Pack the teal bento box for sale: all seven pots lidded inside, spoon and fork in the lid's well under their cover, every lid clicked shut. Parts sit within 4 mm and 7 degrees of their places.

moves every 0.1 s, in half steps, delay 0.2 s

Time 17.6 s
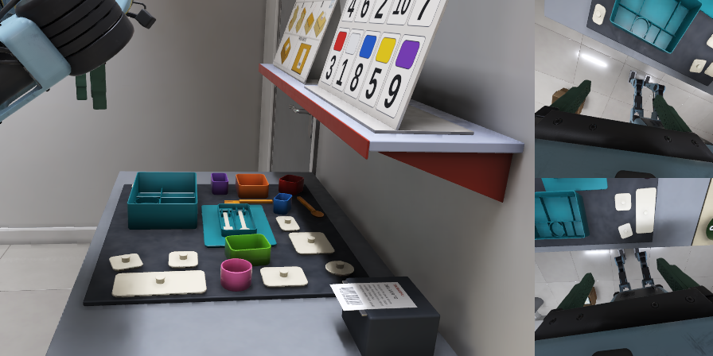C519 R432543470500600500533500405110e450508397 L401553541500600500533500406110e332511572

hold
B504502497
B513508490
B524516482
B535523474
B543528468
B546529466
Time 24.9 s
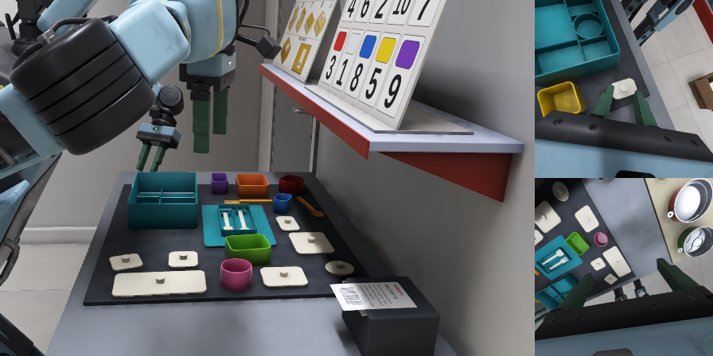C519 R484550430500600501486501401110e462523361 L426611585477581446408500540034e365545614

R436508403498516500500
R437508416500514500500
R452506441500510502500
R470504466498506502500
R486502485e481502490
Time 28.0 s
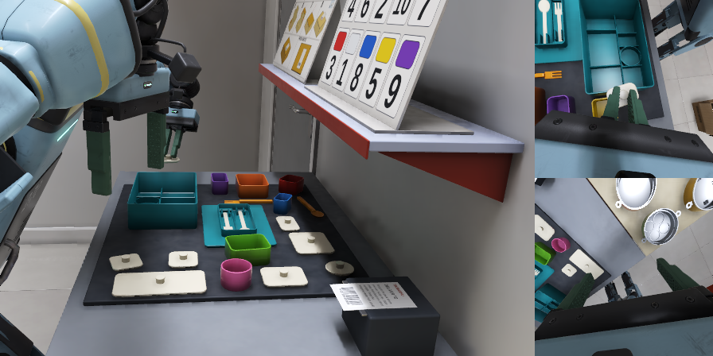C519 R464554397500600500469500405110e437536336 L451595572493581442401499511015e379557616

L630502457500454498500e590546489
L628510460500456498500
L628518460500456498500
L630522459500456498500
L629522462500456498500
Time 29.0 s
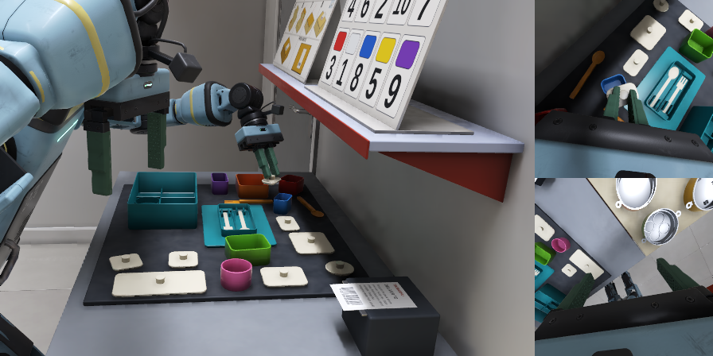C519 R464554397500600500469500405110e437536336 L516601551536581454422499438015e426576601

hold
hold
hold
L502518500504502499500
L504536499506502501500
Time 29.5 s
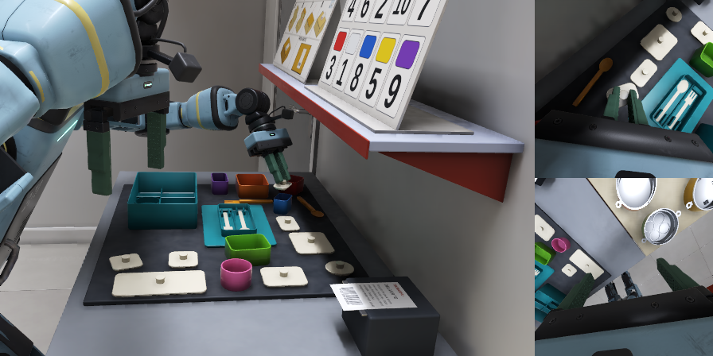C519 R464554397500600500469500405110e437536336 L519603550539581455424500434015e428577600

L504534499
L502524502
L500528500
L500532498
L498530500
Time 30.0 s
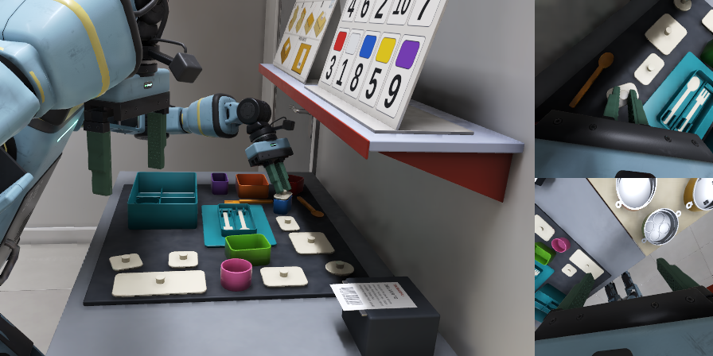C519 R464554397500600500469500405110e437536336 L520610550538582457424502435015e428580599

hold
hold
hold
L496496499
L489466498503504505500
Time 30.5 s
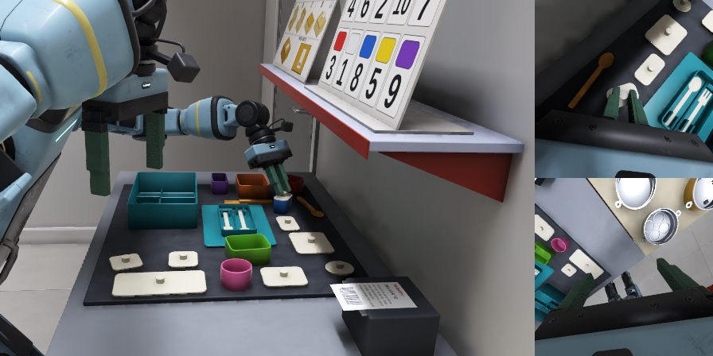C519 R464554397500600500469500405110e437536336 L520610550540581456424502435015e427580599

L467442491500514502500
L435440483500524500500
L403450476500536500500e458476532
L383458470498546500500e448478534
L372468468498550500500e445484530
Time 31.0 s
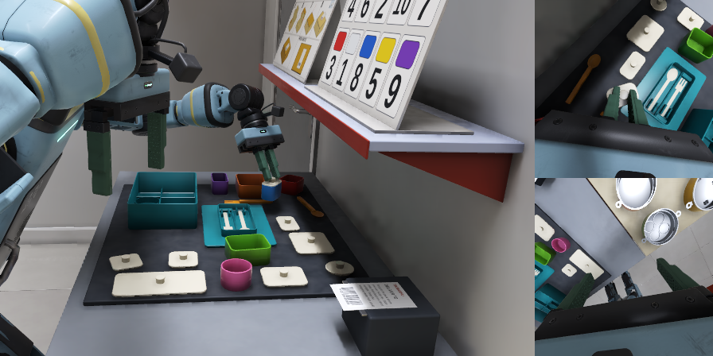C519 R464554397500600500469500405110e437536336 L507598547530582451414502449015e422575604

L368474469500550500500e448486526
L368480469500550502500e450488523
L368488469498552502500e451486521
L368494469498552502500
L369496471498550502500
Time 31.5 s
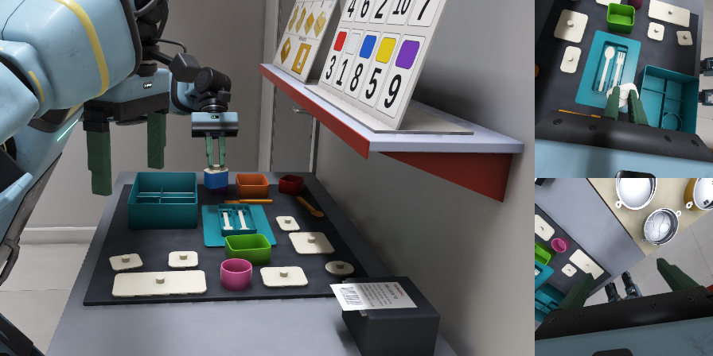C519 R464554397500600500469500405110e437536336 L472592539505581442400501493015e408571611

L374498474498548500500
L384502476498544500500
L414502482500534502500
L448502489500522502500
L476502495
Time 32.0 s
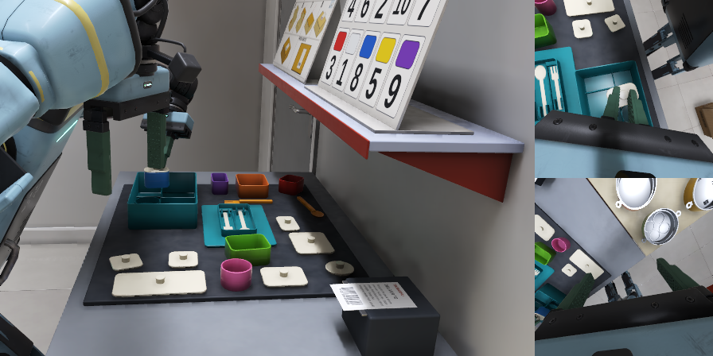C519 R464554397500600500469500405110e437536336 L441591532481581445406501533015e398568614

hold
hold
hold
L502504502500502500500
L504512501
L502524502
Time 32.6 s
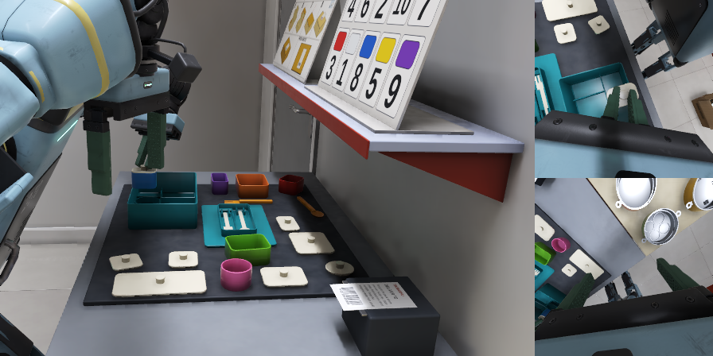C519 R464554397500600500469500405110e437536336 L438592532478581445408501538015e397568614

L500536500
L498544500
L498548498e484502503
L498546500
L500538500
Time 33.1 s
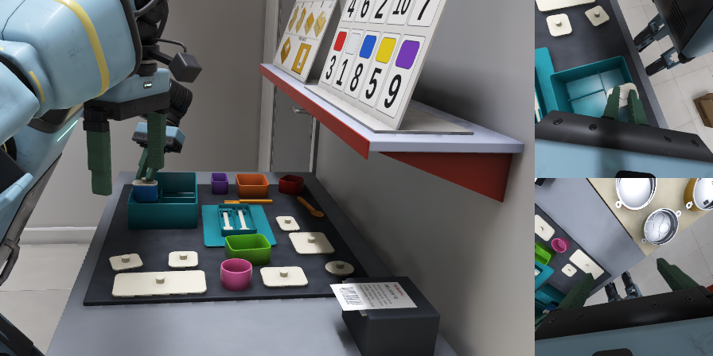C519 R464554397500600500469500405110e437535336 L438602532478581445408501538015e395570614

L500528500
L500518500
L500510500
hold
hold
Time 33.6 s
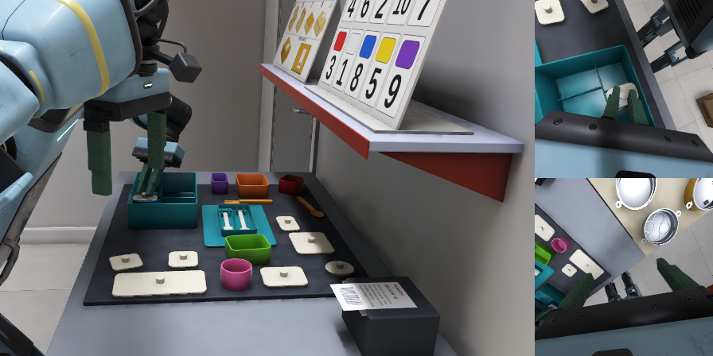C519 R464554397500600500469500405110e436535336 L438609532478581446408501538015e394571614

L500500500500500500515
hold
hold
hold
L500494500
L502468498
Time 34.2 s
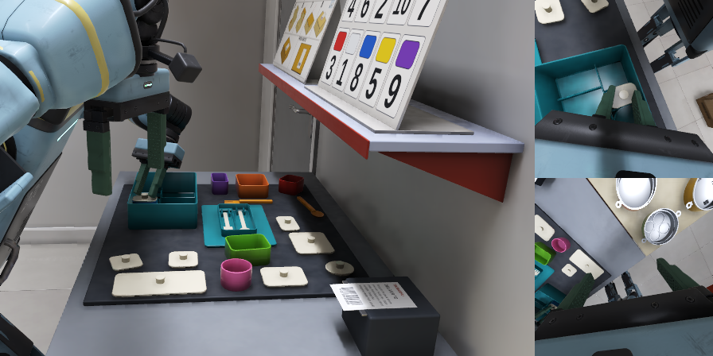C519 R464554397500600500469500405110e436535336 L438609532478581446408501538030e394571614

L505442493500504500500
L516446472500512500500
L532466448500520500504e605534467
L549488424500530500500e638530445
L559502405500538500500e654530419
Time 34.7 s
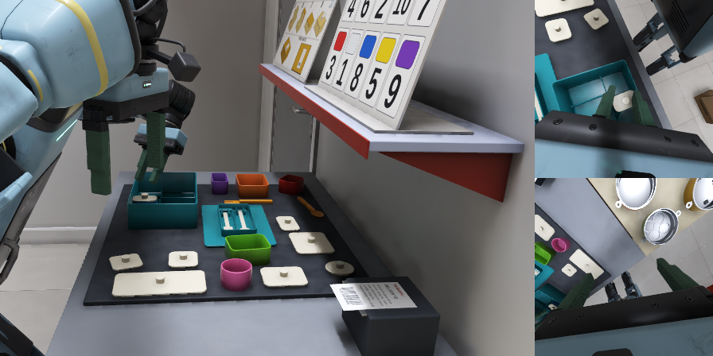C519 R464554397500600500469500405110e436535336 L441598525474581448411501546034e407574611

L563514396500542500500e650532398
L565522396500542500500e631528386
L565528396500540500500e610520378
L565534396498540500500e593512371
L563536402498538498500
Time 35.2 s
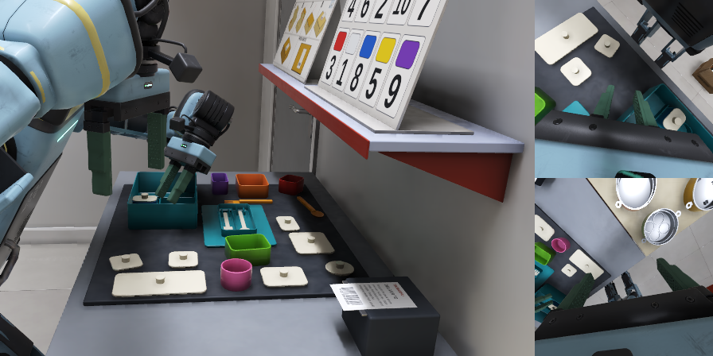C519 R464554397500600500469500405110e437535336 L458602498455581462435500576034e445581582

L558536412500534498500
L543532433500526498500
L526526460500516498500e523490446
L513516483500506498500e510488481
L505504497
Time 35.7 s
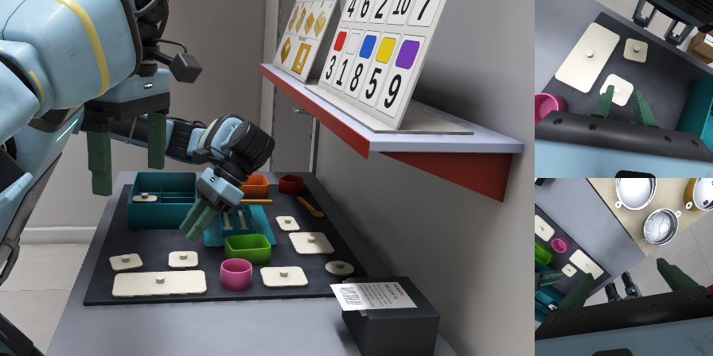C519 R464554397500600500469500405110e437536336 L471611477446581476460500591034e459581554

hold
hold
L498510498
L495520497500502500500
L490526494
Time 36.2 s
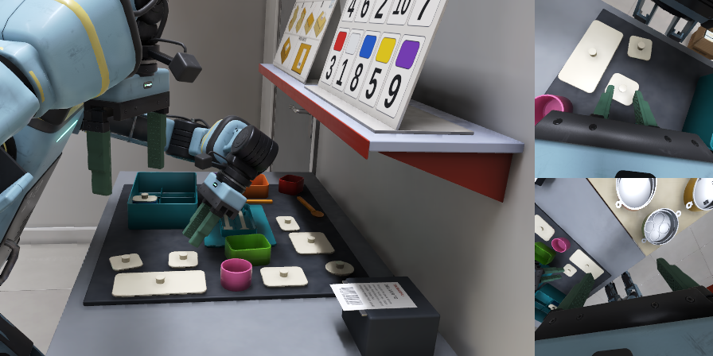C519 R464554397500600500469500405110e437536336 L472612477446581476460500592034e460581553

L486526493
L484522493
L489516496
L496510499
hold
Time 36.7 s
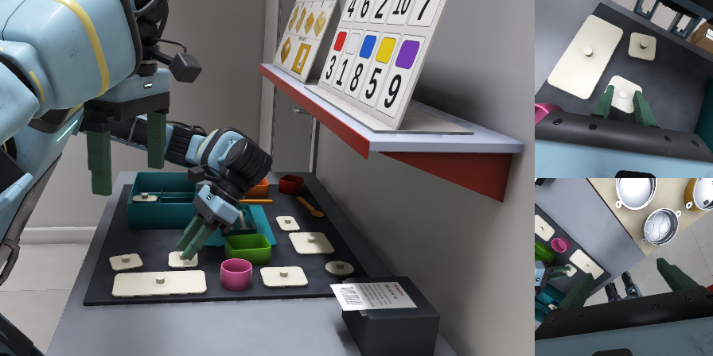C519 R464554397500600500469500405110e437536336 L469618475446581477461500592034e458584553

hold
L500498500500500500466
hold
hold
hold
hold
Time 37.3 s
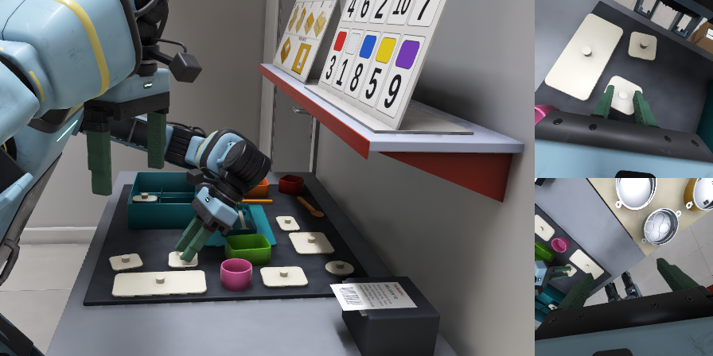C519 R464554397500600500469500405110e437536336 L468618475446581477461500592034e458585553

hold
hold
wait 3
L500488502500498500500
L504474507500494500500
L517464529500480500500
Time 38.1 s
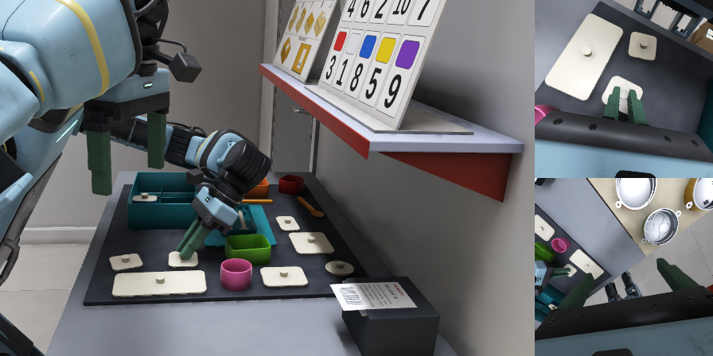C519 R464554397500600500469500405110e437536336 L468618475446581477460500592015e458584553

L528462553500464500500
L542462581500446500500e468482595
L554464599500434502500e452480609
L560466608498428502500e441482607
L561474610500428502500
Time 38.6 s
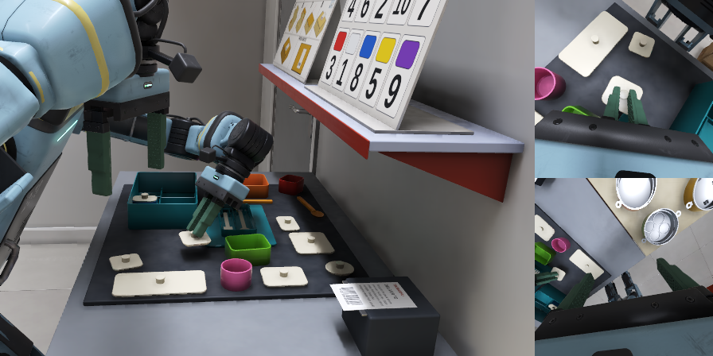C519 R464554397500600500469500405110e437536336 L476608489457581461432500573015e452580573

L561482612500426500500
L564486613500426500500
L564490615500428500500
L564494617500428500500e437482557
L562498617500426500500e441480548
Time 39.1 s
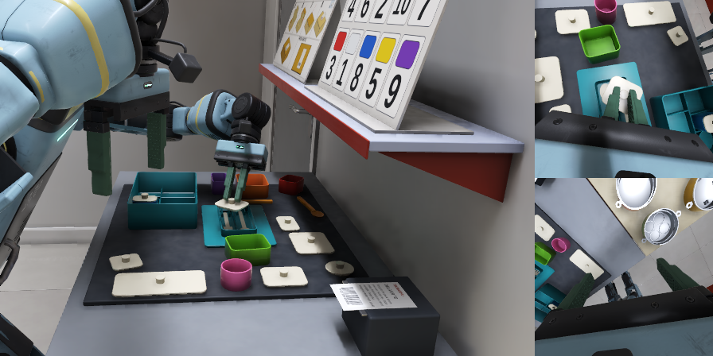C519 R464554397500600500469500405110e436535336 L493602520493581442401500512015e434576596

L563498619500426500500e449484538
L563500621500426500500e457484530
L563502621500426500500
L561502622500426500500
L560504624500426500500
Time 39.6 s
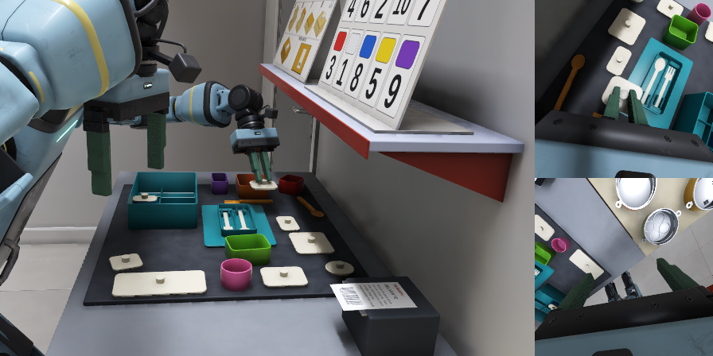C519 R464554397500600500469500405110e437536336 L511602553532581451417499444015e421572606

L557504619500430500500
L550504608500436500500
L538504580502454500500
L525504548502472500500
L511502520500486500500
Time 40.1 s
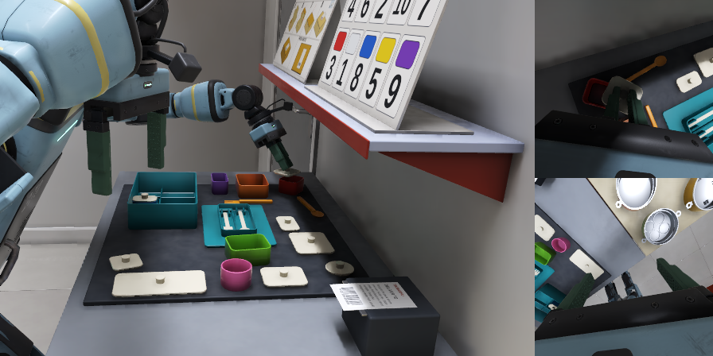C519 R464554397500600500469500405110e437536336 L525603583554581478463499407015e419571606

hold
L500500500
hold
hold
hold
L498518502504500499500
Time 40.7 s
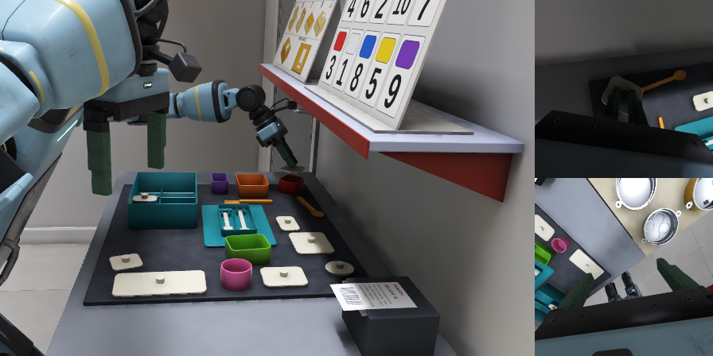C519 R464554397500600500469500405110e437536336 L528603589557581486476499403015e421571606

L497532505
L499532504502500502500
L500524502e500500500
L500526500
L500530500
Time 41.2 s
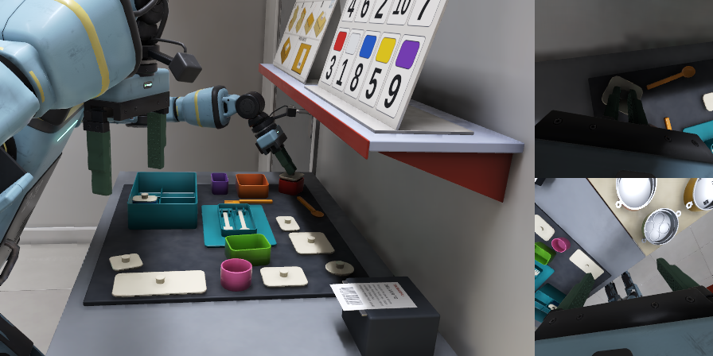C519 R464554397500600500469500405110e437536336 L527610590556582487476501403015e420572606

L500530500
L500528500
hold
hold
L498498498501502504500
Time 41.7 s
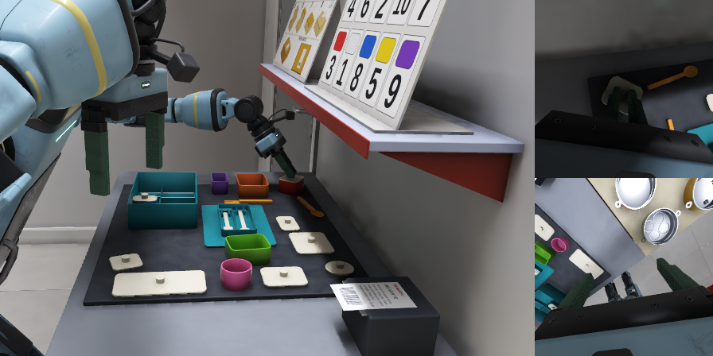C519 R464554397500600500469500405110e437536336 L527610590559580487476502403015e419573606

L491468496501508504500
L468438486500526502500
L439428474500548500500
L408440463500570500500
L388454455500588500500
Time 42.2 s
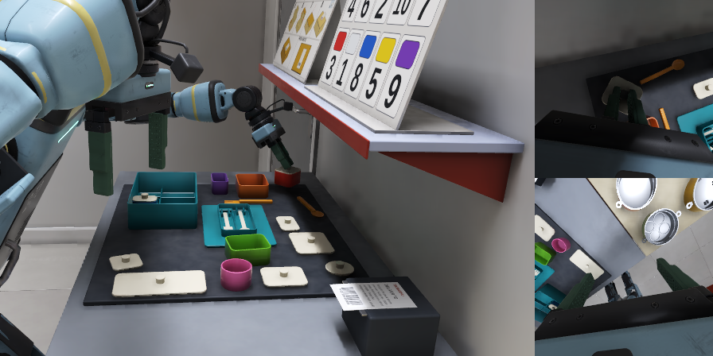C519 R464554397500600500469500405110e437536336 L523602588555581480463502407015e418570607

L377466453500596500500e455482518
L373474454500598500500e462486512
L369482455500598500500e473492508
L370490457500598502500e483494506
L369496461500598502500
